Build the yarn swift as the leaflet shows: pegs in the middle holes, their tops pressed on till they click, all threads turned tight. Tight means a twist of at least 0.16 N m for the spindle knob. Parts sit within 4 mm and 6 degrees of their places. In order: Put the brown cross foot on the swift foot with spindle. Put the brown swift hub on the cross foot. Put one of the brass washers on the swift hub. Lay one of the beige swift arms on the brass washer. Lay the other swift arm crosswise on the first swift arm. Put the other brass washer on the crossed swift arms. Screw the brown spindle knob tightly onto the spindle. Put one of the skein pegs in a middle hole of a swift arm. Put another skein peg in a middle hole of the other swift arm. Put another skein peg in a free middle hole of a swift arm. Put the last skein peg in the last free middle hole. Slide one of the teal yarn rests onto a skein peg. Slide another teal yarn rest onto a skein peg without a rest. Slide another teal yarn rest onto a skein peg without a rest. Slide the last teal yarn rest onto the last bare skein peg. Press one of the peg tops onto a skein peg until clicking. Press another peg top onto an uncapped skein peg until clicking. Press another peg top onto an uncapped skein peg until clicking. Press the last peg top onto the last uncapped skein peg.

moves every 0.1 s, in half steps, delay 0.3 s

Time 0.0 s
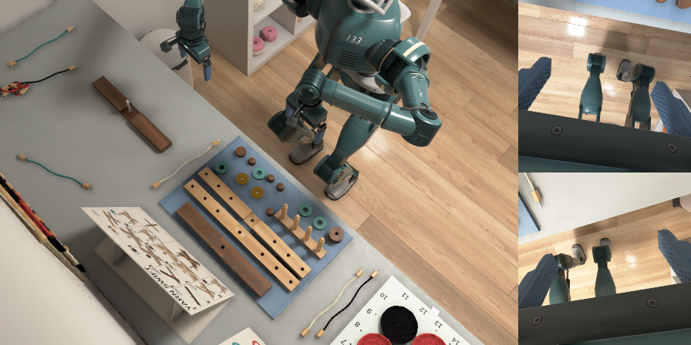C563 R460835511501600500434500575110e473790584 L543827451499600500434500575110e612785427

hold
L519504497
L551508494
L579510491
L596514487
L604516487
L606516488502500499500
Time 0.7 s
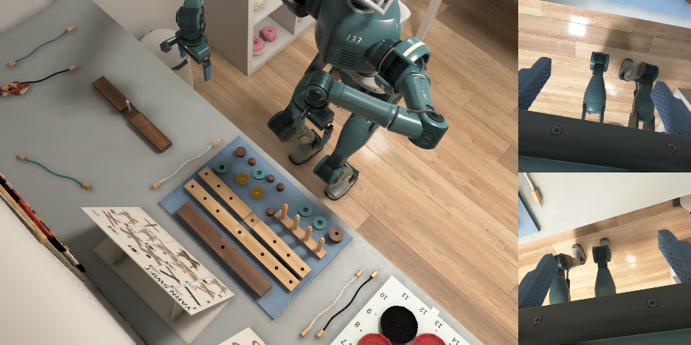C563 R460835511501600500434500575110e473790584 L550829450499600499434500575110e617786426

L606516488
L607516486
L609516486
L609516486
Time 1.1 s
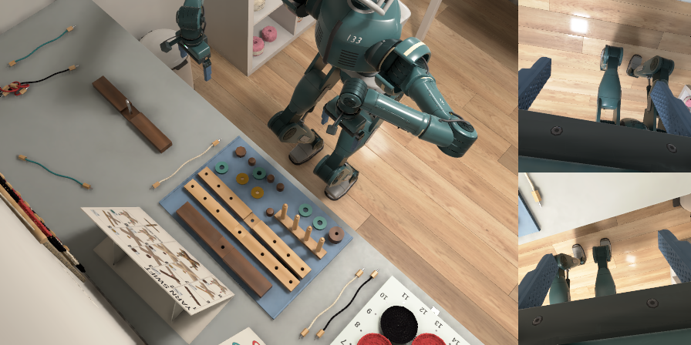C563 R460835511501600500434500575110e473790584 L572832447499600500434499575110e638794425

L598514488
L581512490
L553508493
L524504496
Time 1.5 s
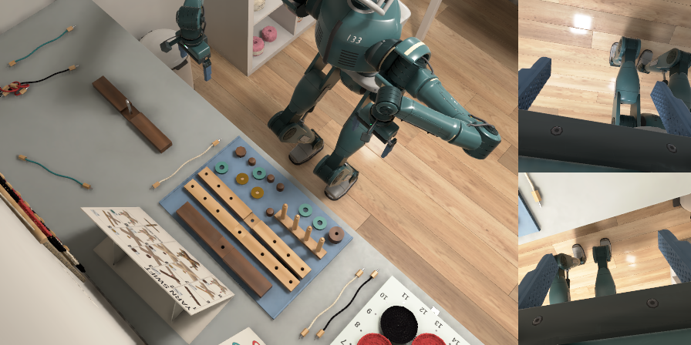C563 R460835511501600500434500575110e473790584 L595836444499600500434499575110e661808431

hold
L500500500
L500500500500500498500
B503502505
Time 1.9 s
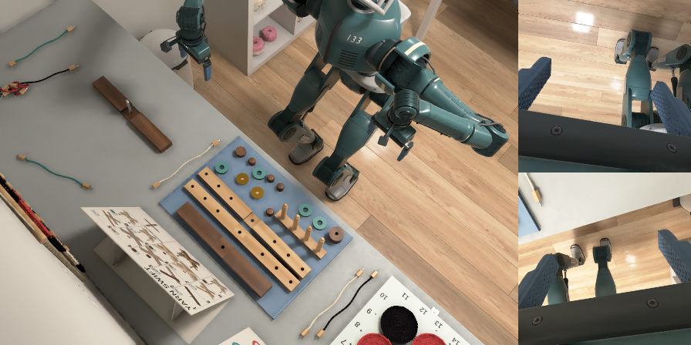C563 R460835511501600500434500575110e473790584 L605838443499600500434500575110e671816437

B512508517
B524516533
B535523548
L499502496 B543529559
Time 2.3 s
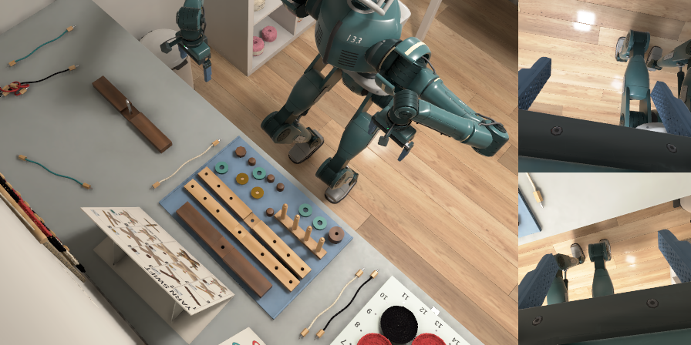C563 R460835508501600500433501574110e473790583 L605837443500600500433500574110e671815437

B548533567
B549534569
B547532566
B542529559
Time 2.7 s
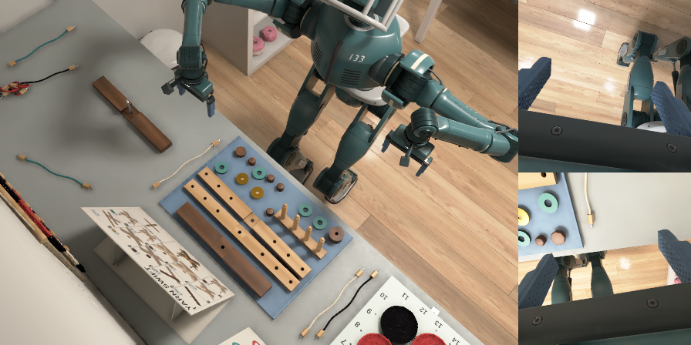C563 R463835470501600500422501563110e466790550 L617837427500600500423500563110e681815432

B535524549
B525517536
B513508519
hold
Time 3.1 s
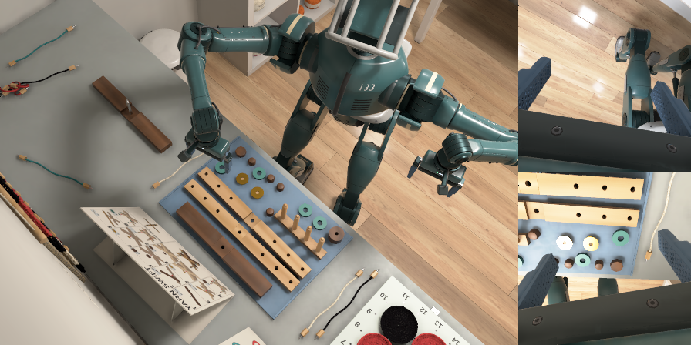C563 R476835422501600501412500547110e463790500 L635838410500600500412500547110e698815427

hold
hold
hold
hold
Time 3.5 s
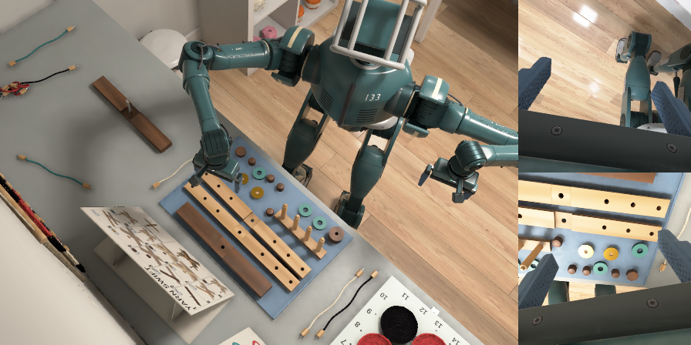C563 R481835411501600501409500542110e464790483 L640838406500600500410500543110e704815427

hold
R498508493500514500460
R497516487500528500460
R496522483500534500462
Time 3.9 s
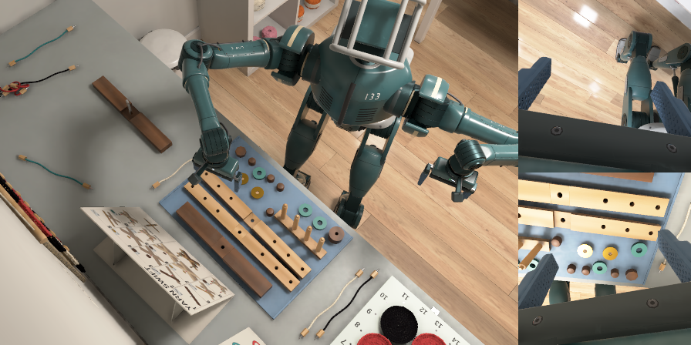C563 R481835411501600500409500542110e464790484 L640838407500600500410500543110e703815427

R494522482500536500500
R494522482500538500500
R496522483498538500500
R496522483498536500500
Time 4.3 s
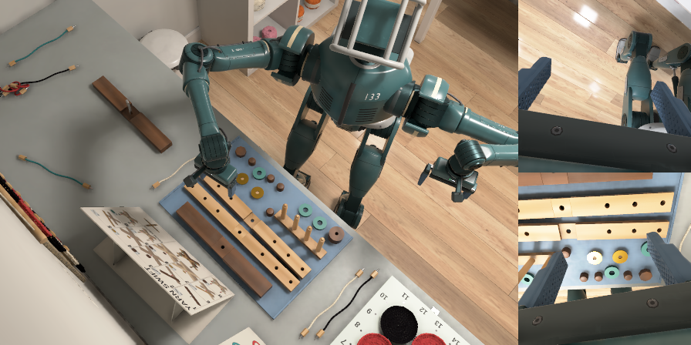C563 R480839408501600501420500560083e465791482 L640838406500600500410500543110e703815427

R496522484500536500500
R496522484500536500500
R496522483500536500500e507500487
R494522482500536500500
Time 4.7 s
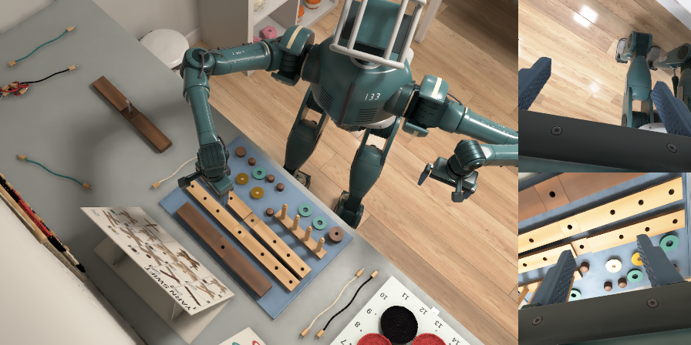C563 R479844405501600500440501580068e465793479 L640838406500600500410500543110e703815427

R494520482500536502500
R496524484500536502500
R496522484498536500500
R496522483498536500500
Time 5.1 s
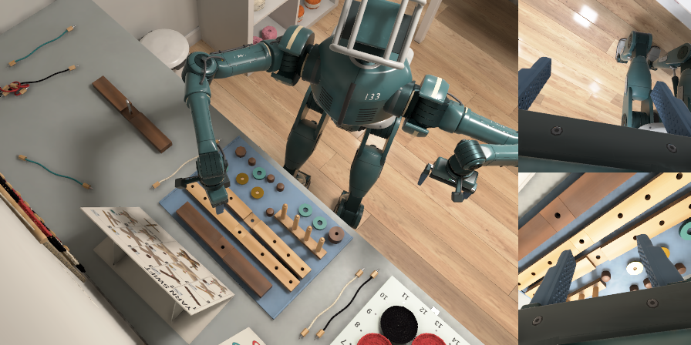C563 R478848401501600500464500593068e467793476 L640838406500600500410500543110e703815427

R496522483500536500500
R496522483500538500500
R496522484500536500500
R494522484500536500500
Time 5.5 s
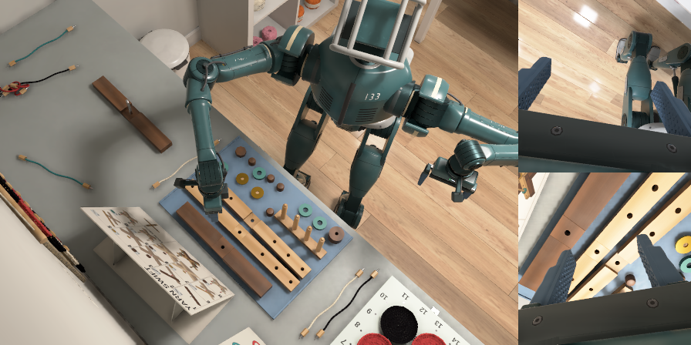C563 R477853397500600500491500600068e468795473 L640838407500600500410500543110e703815427

R494522482500536500500
R496522483498536500500
R496522484498536500500
R496522484500536502500e513502483
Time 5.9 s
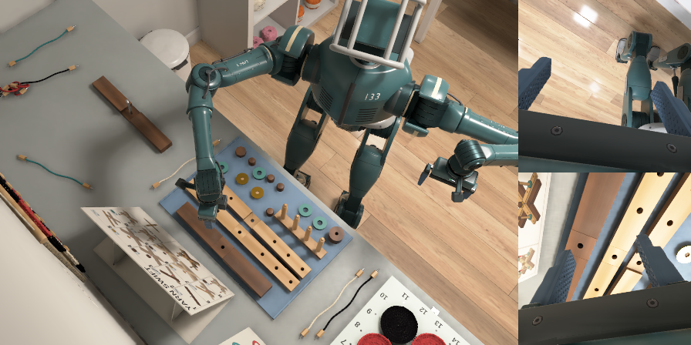C563 R476858394500600500519500598068e470798469 L640838406500600500410500543110e703815427

R496522483500536502500
R496520483500536500500
R496522484500536500500
R494522484500536500500
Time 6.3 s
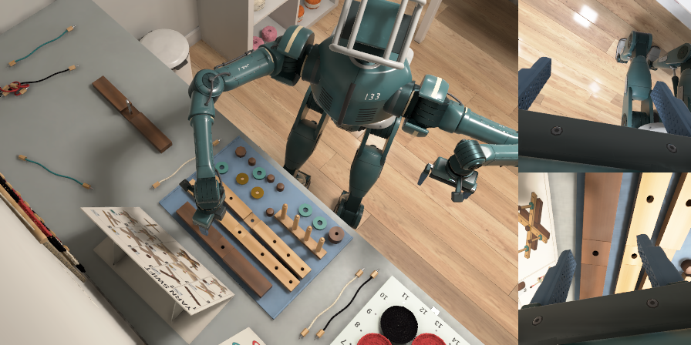C563 R475863390500600500545500589068e472799465 L640838407500600500410500543110e703815427

R496518484500532500500
R498512491500518500500
hold
hold
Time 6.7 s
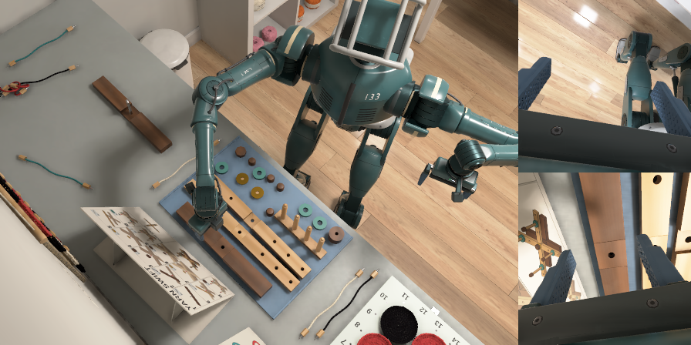C563 R474868386500600500567500574068e475802461 L640838406500600500410500543110e703815427

hold
hold
hold
R500498502
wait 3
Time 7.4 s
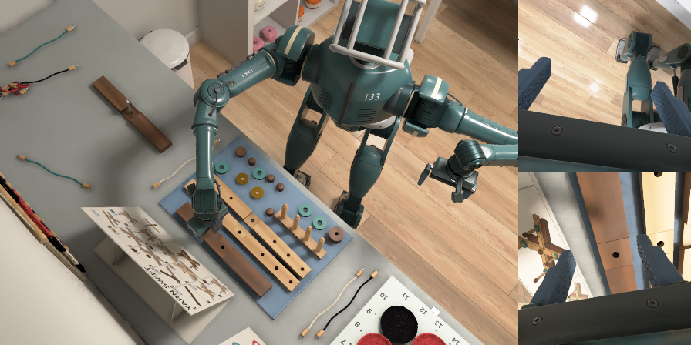C563 R474869386500600500571500571068e475803460 L640838406500600500410500543110e703815427

R504528499
R511554499
R515570500500500498500
R513570499
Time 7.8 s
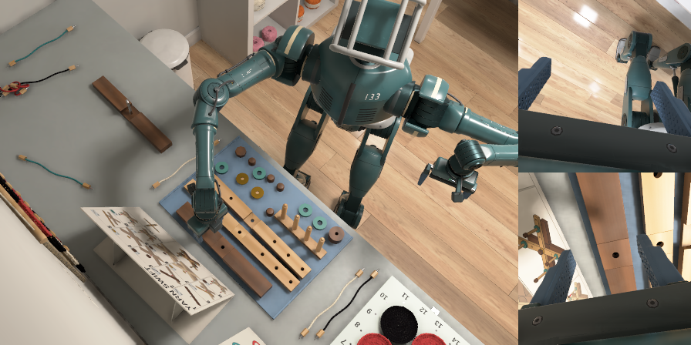C563 R474870386500600500571500571068e475804460 L640838407500600500410500543110e703815427

R508568500
R502558499
R500534500
R500510500
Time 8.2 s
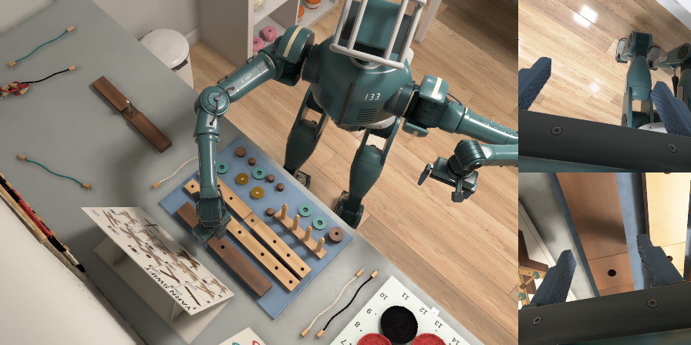C563 R477884386501600501571499571068e475809459 L640838406500600500410500543110e703815427

hold
hold
R500500500500500500471
hold
hold
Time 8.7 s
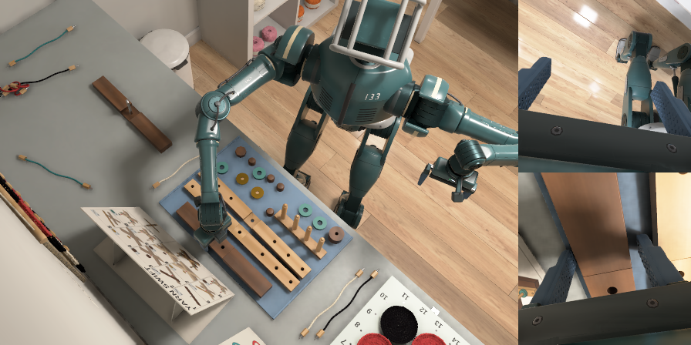C563 R477890386501600500571499570068e476813458 L640838406500600500410500543110e703815427

hold
hold
hold
R498496501
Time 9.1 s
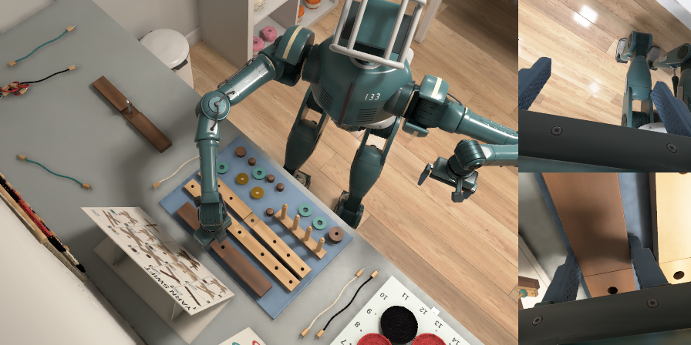C563 R477890386501600500571499570050e476813458 L640838406500600500410500543110e703815427

R493474511500504500500
R485450525500510500500
R473446549499520498500e462454552
R459458572499530498500
R452472585500534500500
